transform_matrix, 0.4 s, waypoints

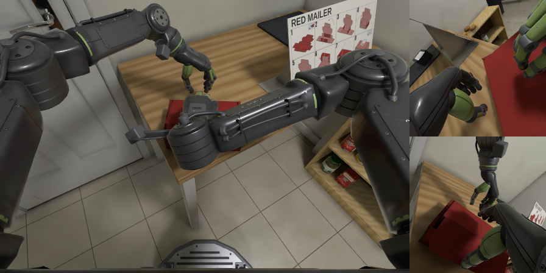R 429 25 925, 33 -1 -94, 94 -4 33, 96, tips 15 -10 124, 21 104 125, 4 103 125, -13 104 122, -28 102 103. L 589 20 903, -8 0 -100, -14 99 1, 32, tips 15 -25 124, 21 -71 125, 4 -73 125, -13 -73 122, -27 -75 110. Base. Head 0 54. Camera 96 -1 1327, 58 0 -81, 0 -100 0
right matrix: 0.042 0.942 0.333 0.429 0.999 -0.040 -0.014 0.025 0.000 0.333 -0.943 0.925; gripper: 0.096; thumb: 0.015 -0.010 0.124; index: 0.021 0.104 0.125; middle: 0.004 0.103 0.125; ring: -0.013 0.104 0.122; little: -0.028 0.102 0.103
left matrix: -0.987 -0.140 -0.078 0.589 -0.141 0.990 -0.001 0.020 0.077 0.010 -0.997 0.903; gripper: 0.032; thumb: 0.015 -0.025 0.124; index: 0.021 -0.071 0.125; middle: 0.004 -0.073 0.125; ring: -0.013 -0.073 0.122; little: -0.027 -0.075 0.110
base: 0.000 0.000 0.000
head: 0.000 0.944

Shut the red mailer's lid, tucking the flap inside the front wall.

right matrix: 0.042 0.856 0.515 0.421 0.999 -0.037 -0.019 0.027 0.003 0.515 -0.857 0.894; gripper: 0.095; thumb: 0.015 -0.012 0.123; index: 0.021 0.105 0.124; middle: 0.004 0.106 0.125; ring: -0.013 0.106 0.122; little: -0.028 0.104 0.102
left matrix: -0.991 -0.110 -0.071 0.583 -0.110 0.994 -0.008 0.018 0.072 0.000 -0.997 0.871; gripper: 0.036; thumb: 0.015 -0.021 0.124; index: 0.021 -0.073 0.125; middle: 0.004 -0.072 0.125; ring: -0.013 -0.074 0.122
